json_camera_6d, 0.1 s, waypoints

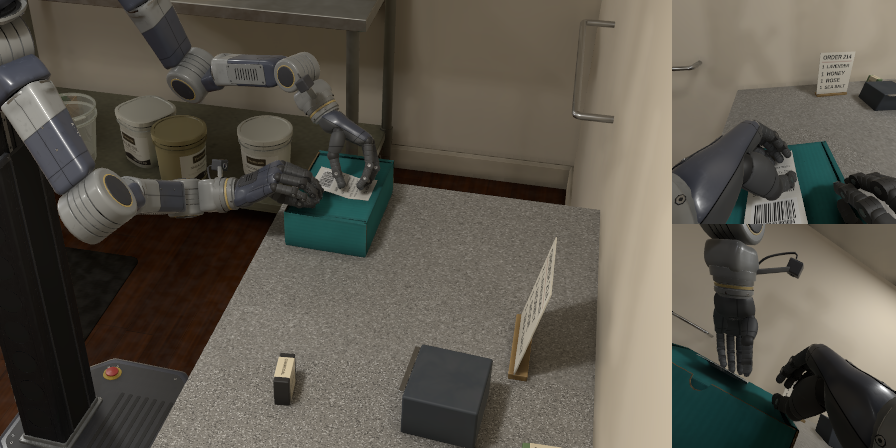R -43 -50 1708, 89 40 21, 44 -67 -59, 15, tips 15 32 125, 21 61 126, 4 62 125, -13 63 121, -28 64 110. L 29 -79 1751, -4 100 -2, -100 -4 9, 20, tips 15 -29 124, 21 -64 125, 4 -64 125, -12 -64 121, -28 -67 109. Base. Camera 1031, 0 -82 -57
{"right": {"position": [-0.043, -0.050, 1.708], "rotation": [0.094, -0.621, 0.778, 0.443, -0.674, -0.591], "gripper": 0.015, "thumb": [0.015, 0.032, 0.125], "index": [0.021, 0.061, 0.126], "middle": [0.004, 0.062, 0.125], "ring": [-0.013, 0.063, 0.121], "little": [-0.028, 0.064, 0.110]}, "left": {"position": [0.029, -0.079, 1.751], "rotation": [-0.085, -0.019, -0.996, -0.995, -0.040, 0.086], "gripper": 0.020, "thumb": [0.015, -0.029, 0.124], "index": [0.021, -0.064, 0.125], "middle": [0.004, -0.064, 0.125], "ring": [-0.012, -0.064, 0.121], "little": [-0.028, -0.067, 0.109]}, "base": [0.000, 0.000, 0.000]}

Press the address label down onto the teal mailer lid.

{"right": {"position": [-0.042, -0.037, 1.716], "rotation": [0.098, -0.620, 0.778, 0.445, -0.672, -0.592], "gripper": 0.015, "thumb": [0.015, 0.032, 0.125], "index": [0.021, 0.061, 0.126], "middle": [0.004, 0.062, 0.125], "ring": [-0.013, 0.063, 0.121], "little": [-0.028, 0.064, 0.109]}, "left": {"position": [0.029, -0.071, 1.755], "rotation": [-0.081, -0.025, -0.996, -0.995, -0.054, 0.082], "gripper": 0.019, "thumb": [0.015, -0.029, 0.124], "index": [0.021, -0.064, 0.125], "middle": [0.004, -0.064, 0.125], "ring": [-0.015, -0.084, 0.125], "little": [-0.028, -0.067, 0.109]}, "base": [0.000, 0.000, 0.000]}
